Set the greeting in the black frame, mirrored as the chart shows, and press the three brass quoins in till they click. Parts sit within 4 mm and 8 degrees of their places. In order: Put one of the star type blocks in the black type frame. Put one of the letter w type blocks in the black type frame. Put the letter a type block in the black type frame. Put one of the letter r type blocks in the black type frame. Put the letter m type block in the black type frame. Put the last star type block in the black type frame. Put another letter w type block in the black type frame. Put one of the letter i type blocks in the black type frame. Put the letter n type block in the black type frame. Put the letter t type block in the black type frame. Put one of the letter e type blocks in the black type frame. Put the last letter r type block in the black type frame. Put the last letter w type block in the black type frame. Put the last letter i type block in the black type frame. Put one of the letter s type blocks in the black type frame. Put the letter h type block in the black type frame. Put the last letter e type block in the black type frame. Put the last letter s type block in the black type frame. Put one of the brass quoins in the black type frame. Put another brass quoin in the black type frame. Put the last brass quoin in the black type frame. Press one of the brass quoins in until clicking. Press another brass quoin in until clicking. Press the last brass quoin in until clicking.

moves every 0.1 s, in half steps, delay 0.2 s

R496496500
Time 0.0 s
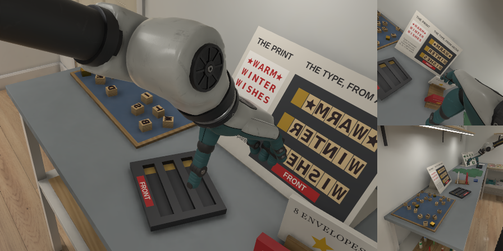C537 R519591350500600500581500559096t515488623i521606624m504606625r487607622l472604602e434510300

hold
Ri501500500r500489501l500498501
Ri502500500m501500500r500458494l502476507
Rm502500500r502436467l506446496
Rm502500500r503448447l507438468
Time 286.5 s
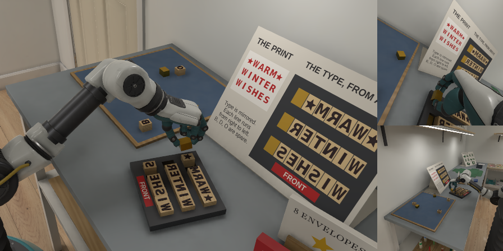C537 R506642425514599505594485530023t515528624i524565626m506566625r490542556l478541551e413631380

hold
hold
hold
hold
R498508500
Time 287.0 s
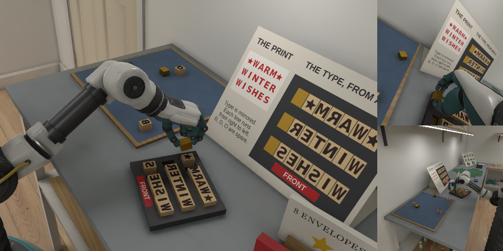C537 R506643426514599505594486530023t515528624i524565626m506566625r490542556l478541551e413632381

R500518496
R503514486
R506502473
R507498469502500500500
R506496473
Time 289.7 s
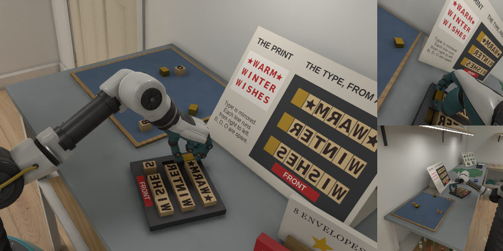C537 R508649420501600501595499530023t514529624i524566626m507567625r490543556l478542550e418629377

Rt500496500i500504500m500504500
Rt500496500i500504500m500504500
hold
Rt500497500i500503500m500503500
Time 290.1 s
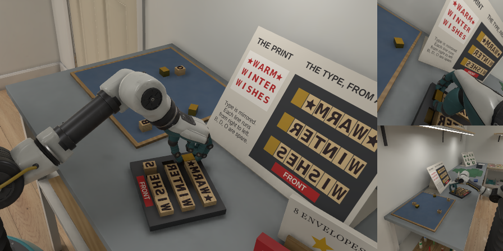C537 R508649420501600500595499530027t514526624i524568626m507569626r490543556l478542550e418629377

Rt500497500
R498490500
R498472500
R493452517500492500500m500499500r500499502l500499501
R484440544500478502500t501500500r500499504l500499503
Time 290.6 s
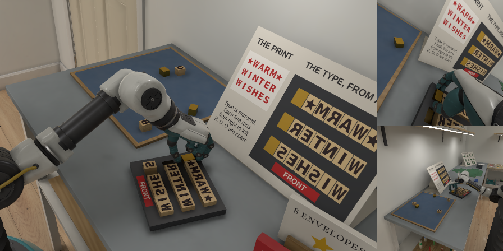C537 R508649420501600500595499530034t513523624i524571626m507573625r490543556l478542550e419628377

R477448576500462502500r500498507l501498506
R477468600500448500500i500499500m500499500l500499504
R486486614498440500500
R500494614500438500500r500500502l500500502
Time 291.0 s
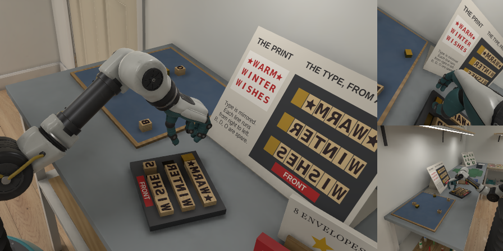C537 R505639431500600501588500548034t514522624i524572626m507571625r490541561l478540555e422626387

R516494609502438500500r500500502
R529496604502440500500r500500502
R536496593500446498500r500500502l500500502
R537496575500456498500r500500502
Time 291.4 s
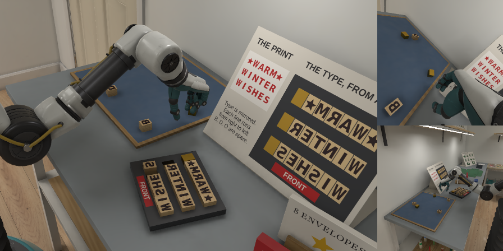C537 R507638454499600500558501582034t514522624i524571626m507571625r490540564l478540557e429615404

R533496557502466500500
R521496534502478500500l501499501
R509496515502490498500
R502496504
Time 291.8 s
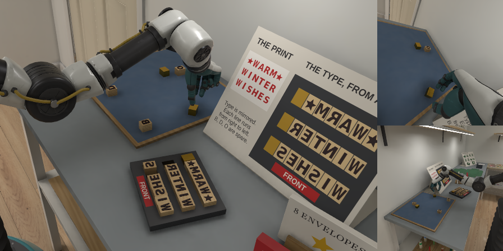C537 R514638469499600500531501595033t514522624i524571626m507571625r490540566l478540559e438599414

hold
R498496500500500500500
hold
hold
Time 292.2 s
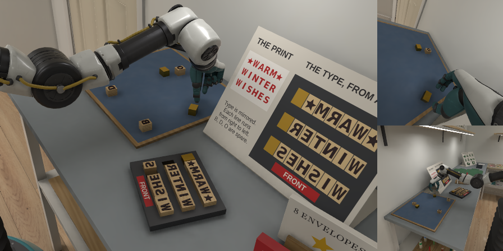C537 R515638470500600500529500596033t514522624i524571626m507571625r490540566l479539559e439597414

R496500498i500501500
R484520503500498498500
R474540506
R476548506500498500500
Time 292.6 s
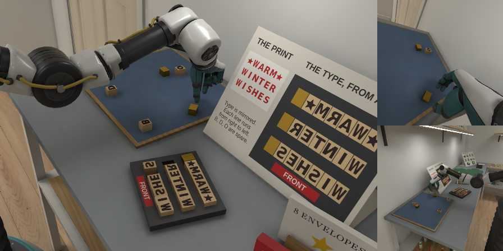C537 R515639470500600500529500596034t514522624i524571626m507571625r490540566l479539559e438599414

R488542503
R494526501
R496512500
hold
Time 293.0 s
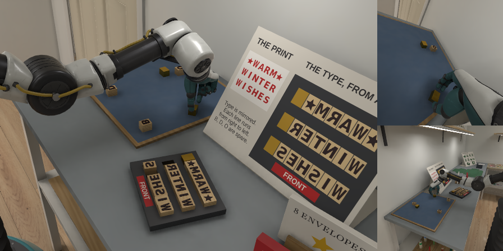C537 R512649471500600500527500596034t514522624i524572626m507571625r490540566l479539559e436602414

hold
hold
Rt501504501i500494500m500495500
hold
Rt501504501i500494500m500495500
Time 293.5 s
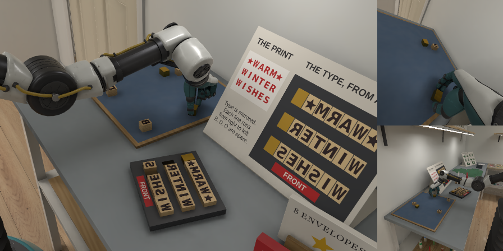C537 R512650471500600500527500596034t514522624i524571626m507571625r490540566l479539559e436602414

Rt500506500i500493500m500494500
Rt500501500i500498500m500494500
Rt500506498i499497499m500498499
Rt501512497i499496498m499497498r500500497l500500498
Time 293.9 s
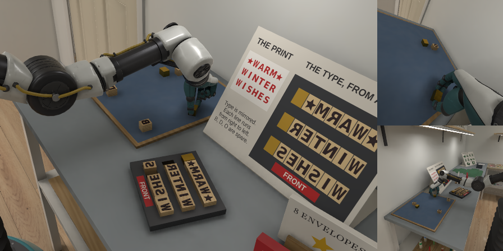C537 R512649471500600500527500596024t515526625i524565626m507565626r490540566l479539559e436602414

Rt502518495i499493498m499495497
R496486500i499493498l501500497
R496470500i499492498m500493497r500500497
R494456499l501501497
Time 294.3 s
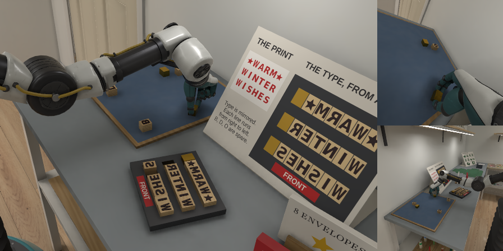C537 R512649471500600500527500596023t515527624i524565626m506565625r490540564l479539558e436602414

R492450495500504498500t501515496r500500497
R480460480500512498500
R466480461500522500500r500500497l500500498
R455494442500532500500
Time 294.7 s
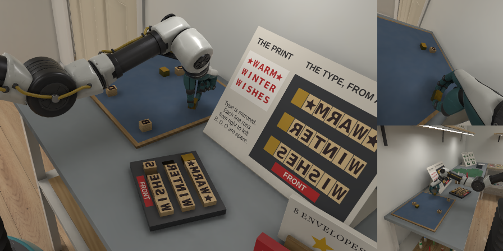C537 R511641470501600500529500596022t515527624i524565626m507565625r491540561l479540555e434605412

R449496424502542498500
R446496412504548498500r499501498l500501498
R451498398504554496500
R460500387503558494500
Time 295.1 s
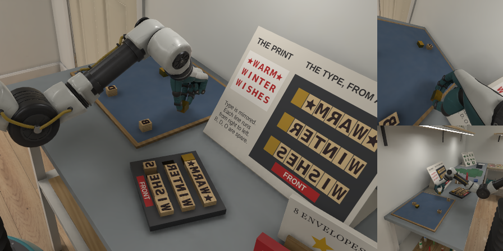C537 R502640457502600501552498585022t515527624i524565626m507565625r491540558l479540553e422623400

R475502380503560490500r500501499l500501499
R487502377501560488500
R497502394501552488500
R505502415501540490500r500502499
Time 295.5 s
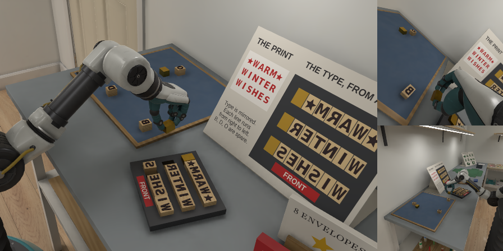C537 R495641434508600502582492557022t515527624i524565626m507565625r490541557l478541551e410633381

R507500447499526492500
R506498471498514496500
R501498488498506498500
R499498494
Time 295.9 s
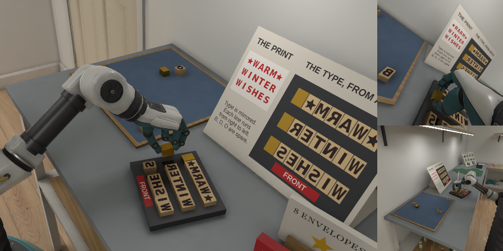C537 R496642418515599500593486534022t515527624i524565626m507565625r490543556l478542551e407634371

R498496498
hold
R498496500500502500500
hold
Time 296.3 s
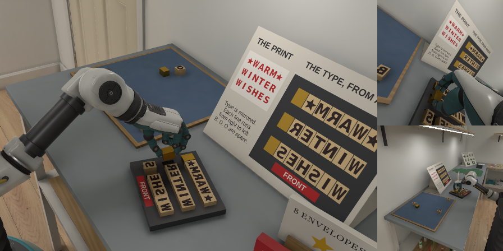C537 R496642417515599499593486533022t515527624i524565626m507565625r490543556l478542551e407634371

hold
R502510498502500498500
R506522495504502498500
R503524494
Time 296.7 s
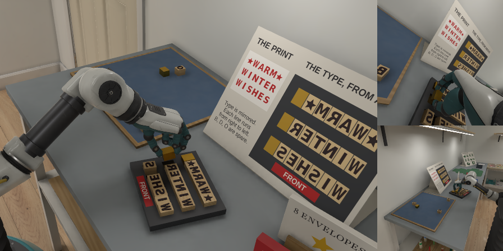C537 R497643417516599500594485532022t515527624i524565626m507565625r490543556l478542551e406634370

R500516496502502500500
R494508497
R490502499500500502500
R496500500501500516500
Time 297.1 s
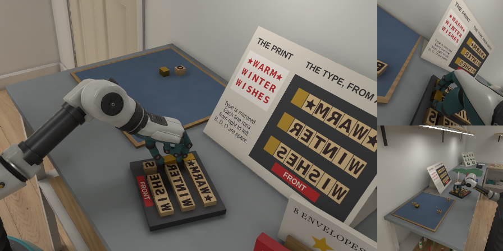C537 R497648415516599501594485530022t515527624i524565626m507565625r490543556l478542551e405635368

R504502502500500528500
R506504501500500524500i498490497m499491497
R502504504
hold
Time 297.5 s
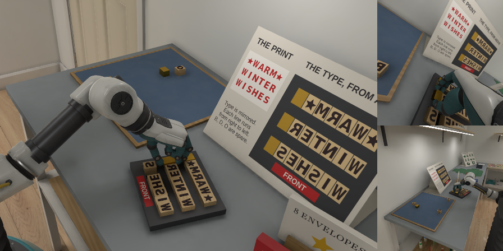C537 R498649416502600501595498530022t515528624i524565626m507565625r490543556l478542551e410632368

hold
hold
Rt501512497i499494498m500495498
Rt500504499i500498499m500498499
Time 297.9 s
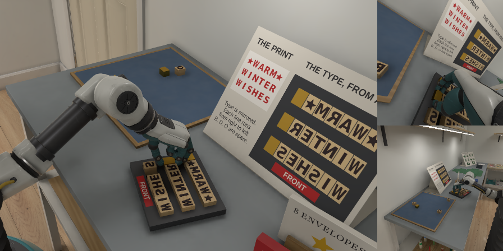C537 R498649416502600502595498530022t515527624i524564626m506564625r490543556l478542551e411632369

Rt500499500i500501500m500501500
Rt500497500i500503500m500503500
Rt500495500i500505500m500506500
Ri500506500m500507500r500498504l500498504
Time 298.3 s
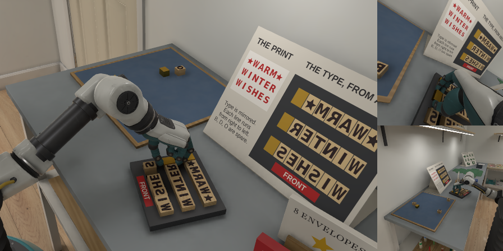C537 R498649416502600502595498530025t515525625i524566626m506565625r490543556l478542551e411632369

Rt500496500i500504500m500508501l500499503
Ri500501500r500498507l501498506
R498496500m501508502r500500504
R500482500500500502500t500496500m501508502r500500504l500500503
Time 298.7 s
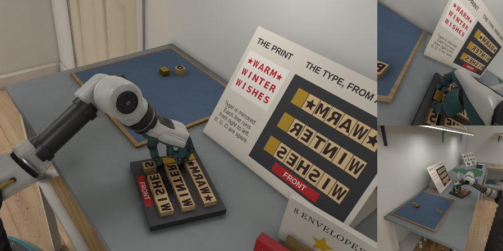C537 R498649416502600502595498530030t515524624i524571625m506567624r490541560l478540554e411632369

R500466498500498502500m501508502l500500502
R505448490498486500500t500498500r500500502l500500502
R512442477498472500500t500502500m500498500
R519456464498460500500m499496499r500499501
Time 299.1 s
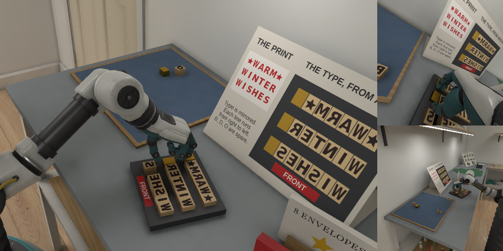C537 R498644415500600501594499533038t515520624i524571625m507576626r490541564l479539558e414630367

R520478456500452502500m499496499r500499501l500500501
R517492462500458502500
R512494475500472500500m500499500
R503496490500486500500
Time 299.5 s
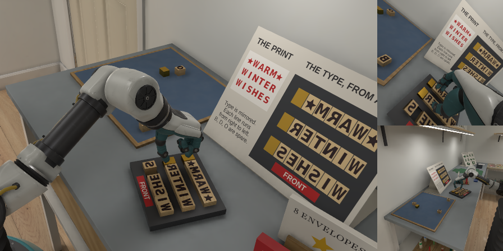C537 R502638407499600500580500560034t515522624i524571625m506572625r490540566l478539560e424618347

hold
hold
hold
hold
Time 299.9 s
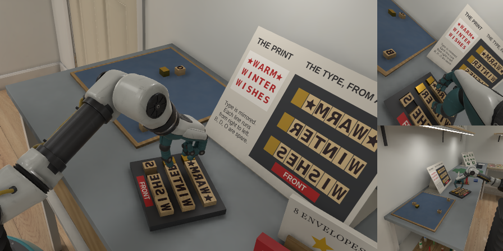C537 R503638406499600500576501565034t515523624i524571625m506571625r490540566l478539560e425616344

hold
hold
R500498502
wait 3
B500500503
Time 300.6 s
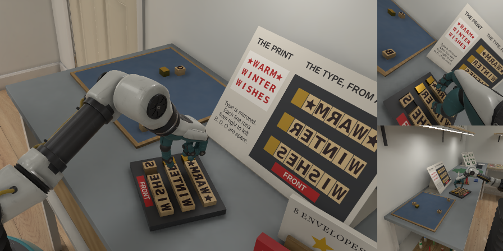C537 R503639406499600500576501565034t515523624i524571625m506571625r490540566l478539560e425616344

B501501511
B501502523
B502504535
B502505546
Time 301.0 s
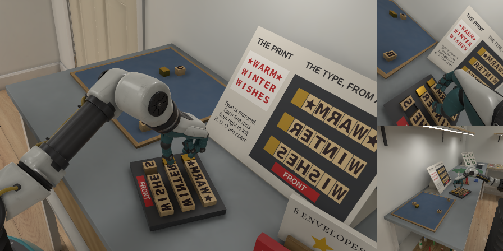C537 R503638411499600500574500567034t515523624i524571625m506571625r490540566l478539560e427616348

B503506556
B503507564
B504508571
B504508575
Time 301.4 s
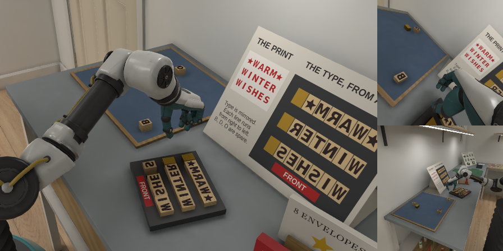C537 R500638440499600500562501578034t515523624i524571625m506571625r490540566l478539560e435616364

B504508578
B503508579
B503508576
B503508571
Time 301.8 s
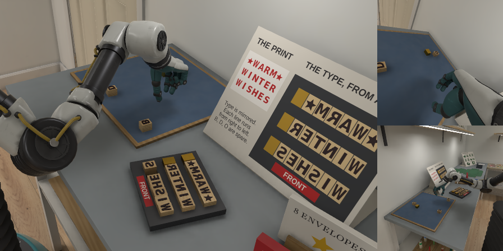C537 R488639479499600500543501590034t515523624i524571625m506571625r490540566l478539560e442616391

B504507566
B503506559
B502505550
B502504538
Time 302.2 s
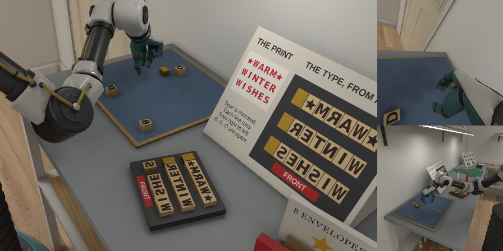C537 R470639510499600499524501597034t515523624i524571625m506571625r490540566l478539560e443616414

B502503528
B501501516
hold
hold
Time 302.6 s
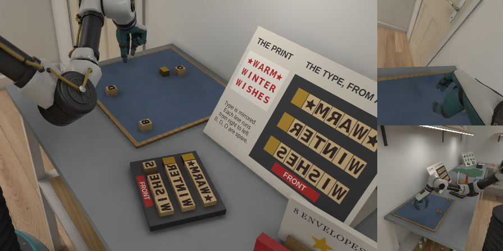C537 R460639522500600499515501599034t515523624i524571625m506571625r490540566l478539560e442616424

hold
hold
hold
hold
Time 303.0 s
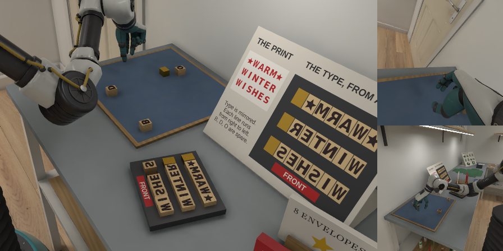C537 R461639522499600500515501599034t515523624i524571625m506571625r490540566l478539560e442616424

hold
R530496501500478500500
R560494503500456500500
R581492503500446500500
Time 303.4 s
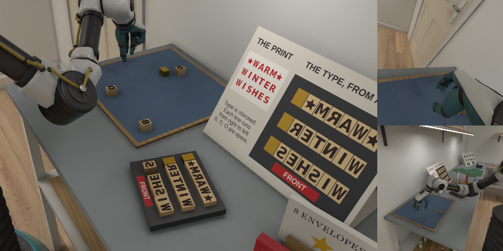C537 R462639522499600499510501600034t515523624i524571625m506571625r490540566l478539560e443614424

R583494503500444500500
R581494505502444498500
R569494504502450498500
R556494503502456500500
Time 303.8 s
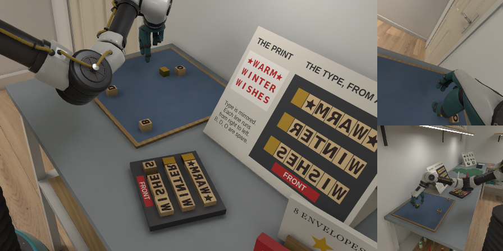C537 R480638523500600499471501596034t515523624i524571625m506571625r490540566l478539560e450604433

R548496502502462500500
R534496501500472498500
R518498498500484498500
R506496495500492498500
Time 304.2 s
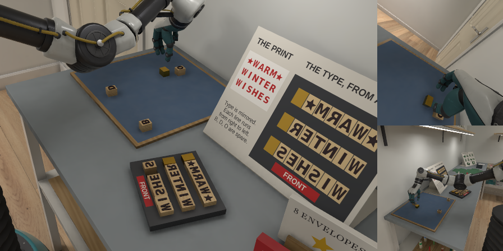C537 R491638524499600500446500584034t515523624i524571625m506571625r490540566l478539560e449595450

hold
R498496496
hold
hold
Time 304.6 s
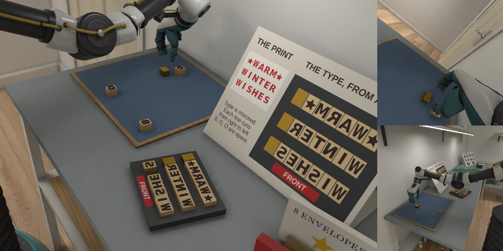C537 R492638524500600500443500582034t515523624i524571625m506571625r490540566l478539560e449593453

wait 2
R496494496
hold
R496494496
hold
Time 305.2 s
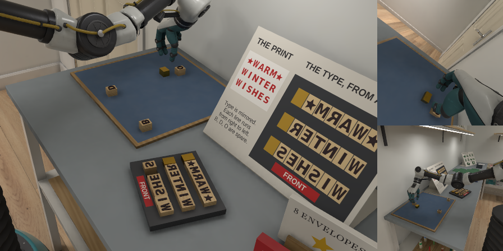C537 R492638524500600500443500582034t515523624i524571625m506571625r490540566l478539560e449594452

hold
R489520489i500501500
R480544484
R483550485
R491540493
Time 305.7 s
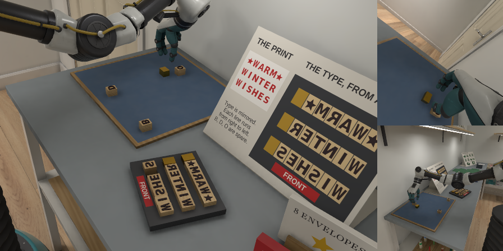C537 R491641523500600500443500582034t515523624i524571625m506571625r490540566l478539560e449597449

R496526498
R496510498
hold
hold
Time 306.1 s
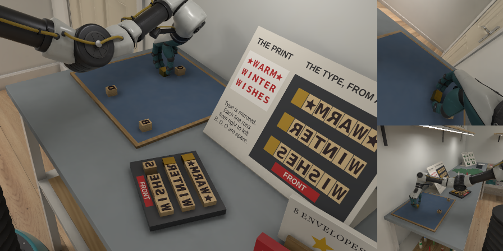C537 R489649522500600500443500582034t515523624i524572625m506571625r490540566l478539560e448599449

hold
Rt500504500i500495500m500495500
hold
Rt500504500i500495500m500495500
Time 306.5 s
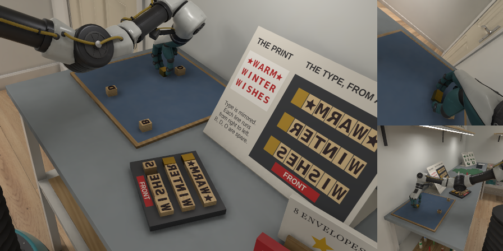C537 R489649522500600500443500582033t515523624i524571625m506570625r490540566l478539560e448599449

Rt500504500i500495500m500495500
Rt500499500i500495500m500495500
Rt500501500i500499500m500499500
R498496498t501508498i499498499m500498498r500500499l501500499
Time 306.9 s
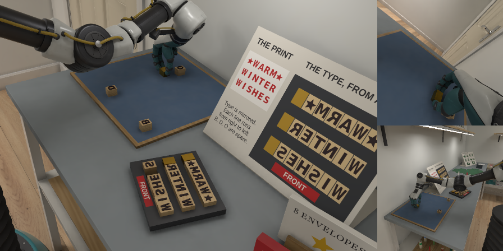C537 R489649522500600500443500582025t515526625i524565626m506565626r490540566l478539560e448599449

Rt501515496i499496498m500497497r500500497l501500497
R496486498t501516496i499494498m500495498
R496470498i499493498m500493498r500500497
R498456496500502500500t501513497r500500497l500500498
